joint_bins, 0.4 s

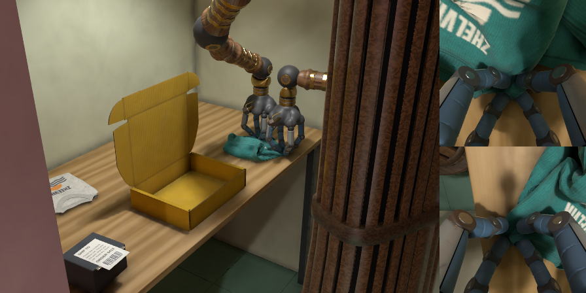R joints 77 18 -114 98 16 -90 55, 482 -105 23, 0 1 -100, 95 -30 0, 23, tips 0 -22 176, 21 0 175, 0 21 175, -20 0 175. L joints 2 55 -101 56 64 -62 -44, 640 -92 17, 0 0 -100, 30 96 0, 19, tips 0 20 175, 18 0 175, 0 -19 175, -18 0 175. Torso joints 594. Base. Camera -875 864 829, 80 -41 -43, -46 -89 -1

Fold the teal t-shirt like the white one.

128 128 127 127 128 129 128 0 128 140 122 110 128 119 128 110 118 147 128 118 129 128 128 129 128 128 129 23 128 131 130 133 128 131 128 123 131 123 128 131 128 128 128 128
